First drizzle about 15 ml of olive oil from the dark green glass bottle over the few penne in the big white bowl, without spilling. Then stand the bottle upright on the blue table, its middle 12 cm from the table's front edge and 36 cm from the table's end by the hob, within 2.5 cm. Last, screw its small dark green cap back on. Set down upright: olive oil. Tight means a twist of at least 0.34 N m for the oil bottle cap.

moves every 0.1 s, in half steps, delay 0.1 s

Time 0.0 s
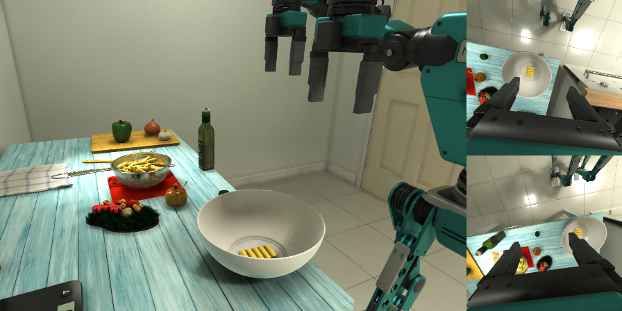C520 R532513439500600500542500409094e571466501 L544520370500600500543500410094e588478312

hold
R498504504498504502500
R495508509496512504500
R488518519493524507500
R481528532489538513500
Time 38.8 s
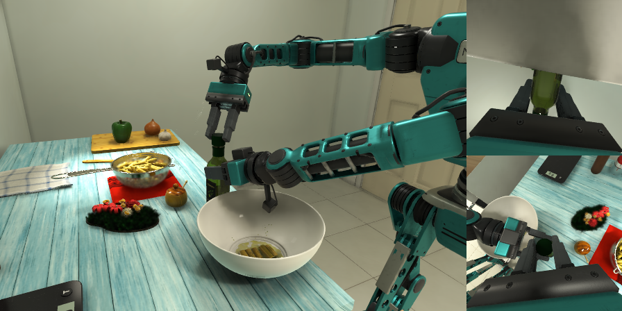C520 R493549415473582449411500546032e556502498 L493569419436532570426500433048e584520344

R496508504500578498500
R498508504500578498500
R498508504500580498500
R498508504500582498500
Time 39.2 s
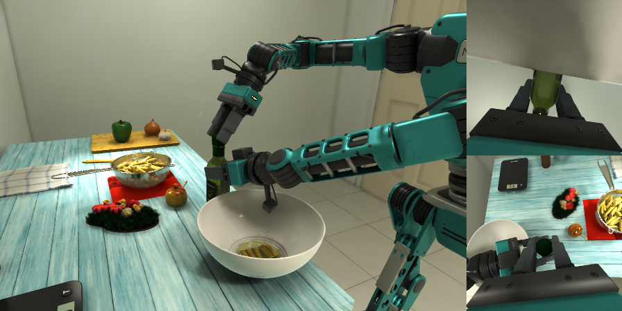C520 R493549416449582472451500587032e556502497 L493569418436532570426500433048e584520344

R498508504500582498500
R501508506498582498500
R501508506498584498500
R503508506500582498500e456512424
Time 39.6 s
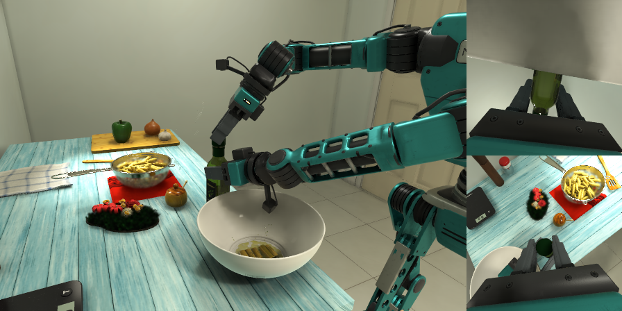C520 R492549417443582507511500599032e546506486 L493569418436532570426500433048e584520344

R502508504500582498500e462510425
R504508504498580498500e469502429
R504506502498568500500e474482438
R504504502500550500514e481474456
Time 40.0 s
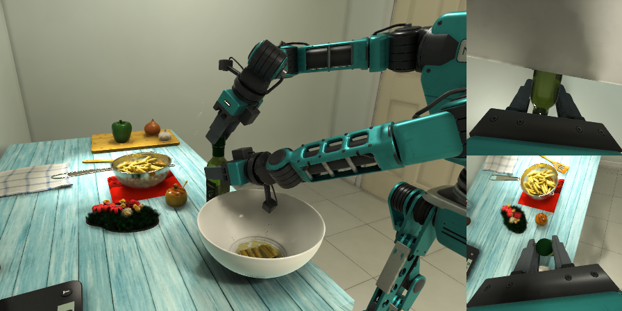C520 R493549418456582538566500575032e538507470 L493569418436532570426500433048e584520344

R504502500498528498500
R502502500
hold
R498500500500494502500
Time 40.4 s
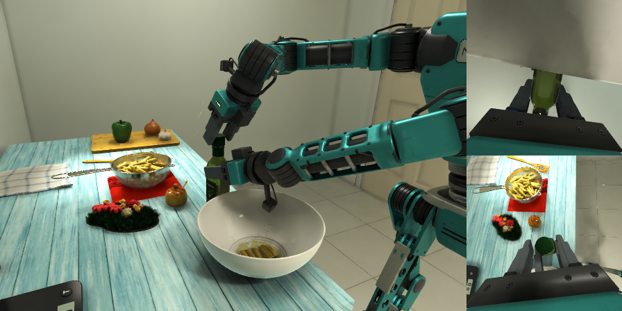C520 R493549418464582544578500563046e535504464 L492569419437533570426500433048e584520344

R498498498500474502500e504478520
R498498498500450500500
R498496498500426498500
R498498496500412500500
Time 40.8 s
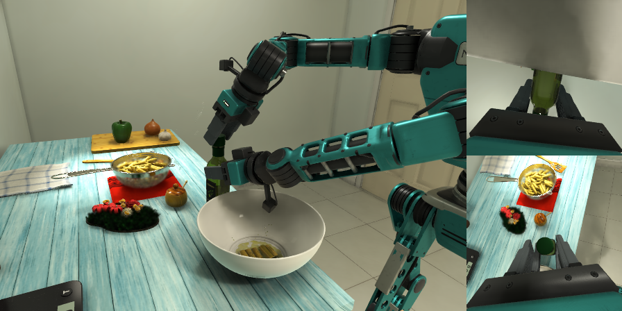C520 R493549418453582533558500582046e537501469 L492569419436532570426500433048e583520343

R498500496500406500500
R499500494500406500500
R501498494500406500500
R501498494500406500500
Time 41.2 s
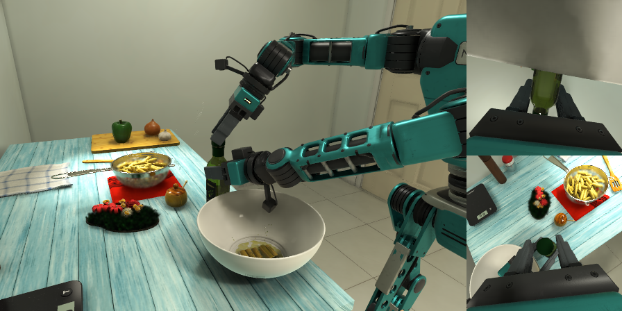C520 R493549417443582495491500600046e546500487 L492569419437532570426500433048e583520343

R501498494500412502500
R502498496500418502500e531490531
R504500496500422500500
R504502498500422500500
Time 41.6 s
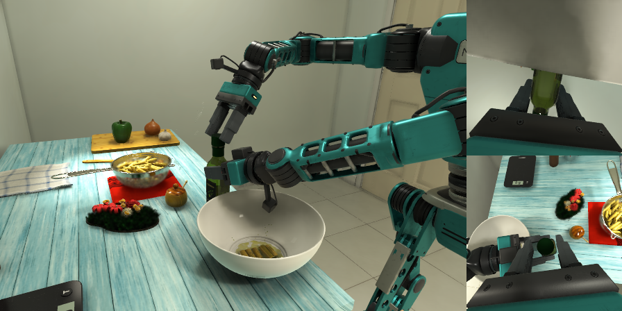C520 R493548416458582461432500573046e556499498 L492569419437533570426500433048e583520344

R504504498500424502500
R504502498500432502500
R504500498500446500460
R504500498500472500460
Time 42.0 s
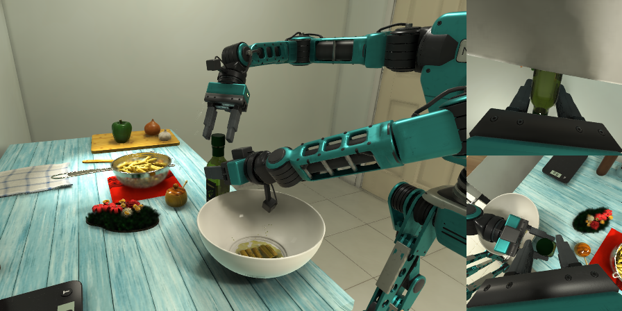C520 R494549416483582445404500529046e556500498 L492569419437533570426500433048e584520344

R502500498500492500460
R500500500500498500463
hold
hold
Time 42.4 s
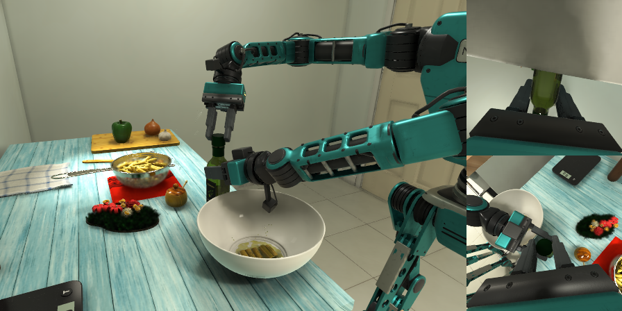C520 R494549415488582444402500521032e554500496 L492569419437532570426500433048e584520344

hold
hold
R500500500500524500500
R498502500500548500500
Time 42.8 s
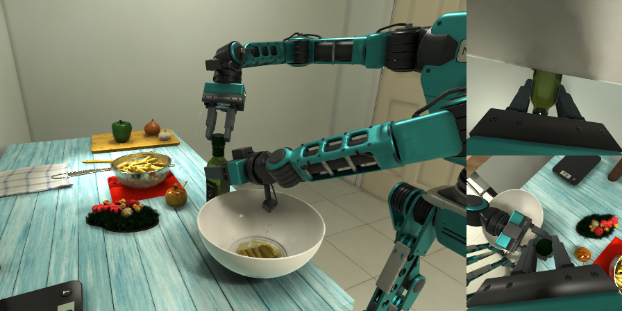C520 R494549415486582444403500524032e554500496 L492569419437532570426500433048e584520344

R498502502500562500500
R498502502500570498500
R498502502500574498500
R498502504500574498500
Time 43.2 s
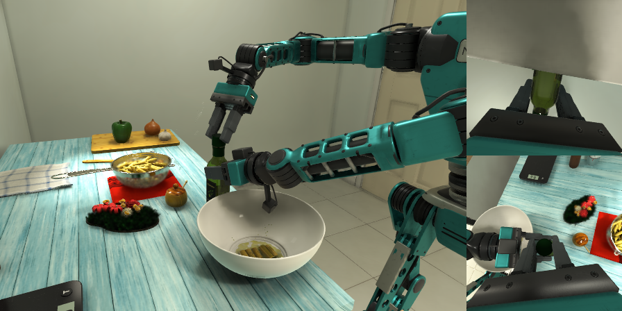C520 R493549416461582458426499567032e557499499 L493569419437532570426500433048e584520344

R498502504498576498500e476498478
R498502504500582498500
R500502504500584498500
R500502504498572500500
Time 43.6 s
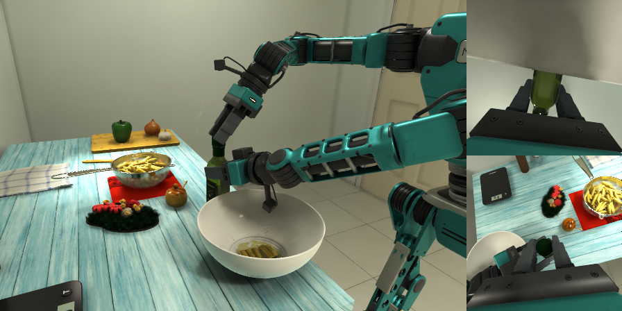C520 R492549417444582487476499597032e552499494 L493569419436532570426500433048e584520344

R502500502498554500500
R502500502500528498500
hold
R502500500
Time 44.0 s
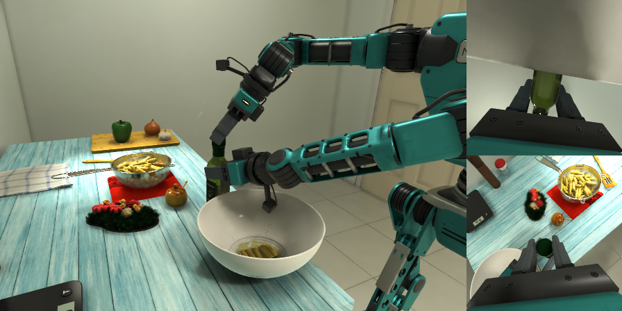C520 R492549417443582505509500600032e545501485 L493569419437532571426500433048e584520344

hold
R502500498500502500500
R502500500500508500500
R502500500500512498500
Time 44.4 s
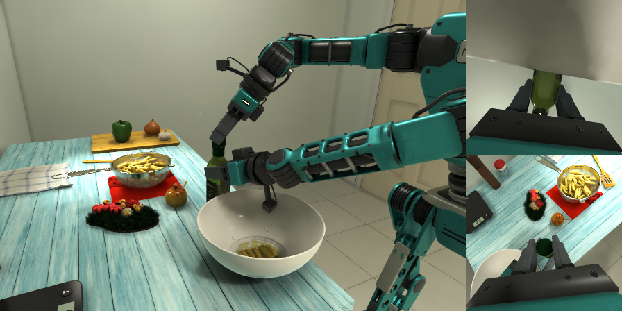C520 R492549417442581506510500600032e545501485 L493569419437532571426500433048e584520344

R502500500500514498500
R502500500500514500500
R502500500500514500500
R502500500500516498500
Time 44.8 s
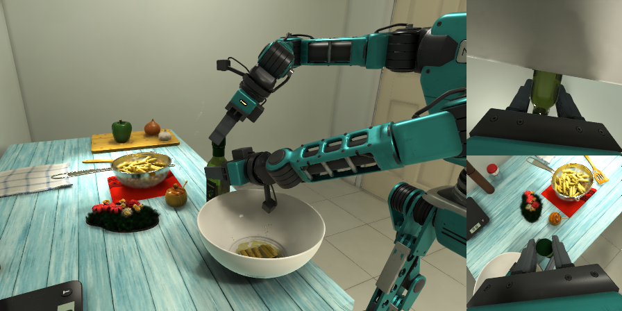C520 R492549418443581511519500598032e543501483 L493569419437532571425500433048e584520344

R502500500498516498500
R502500500498516500500e493496489
R502500500500516500500
R502500500500516498500
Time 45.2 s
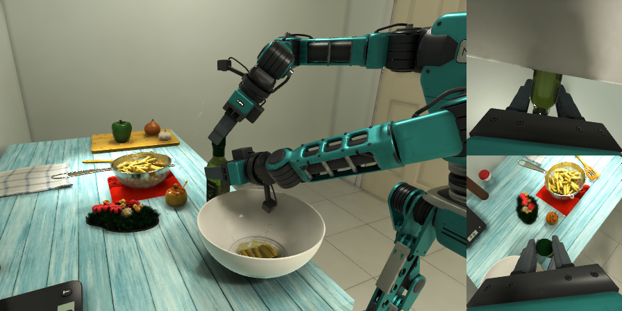C520 R493549418445581517529500596032e542501480 L493569418437532571425500434048e583520344

R502500500500516498500
R502500500500516498500
R502500500500512498500
R504500500500508498500
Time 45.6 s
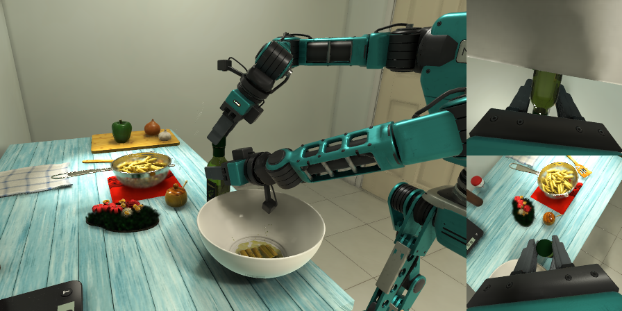C520 R492549418447582522539500592032e540501477 L493569418437532571425500434048e583520344

R504500500500506500500
R504500498500506498500
R502500498500508498500
hold
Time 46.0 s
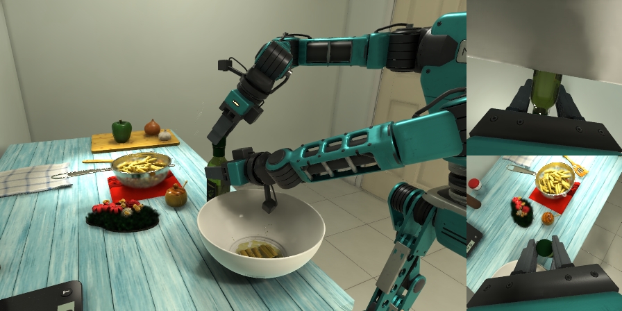C520 R493549418447582524542500591032e540501476 L493569418437532571425500434048e584520344

R502500500500506498500
R502500500498508498500
R502500500498508498500
R502500500500508500500
